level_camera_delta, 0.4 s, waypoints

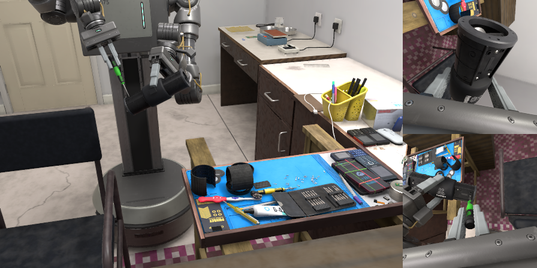R -281 307 1090, 41 81 -42, -88 24 -40, 16. L -138 376 1041, -12 65 -76, -36 -74 -57, 69. Camera 611, -1 46 89, 100 3 0

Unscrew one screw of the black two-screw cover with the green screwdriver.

R496495503533568468484 L499499501501499500481
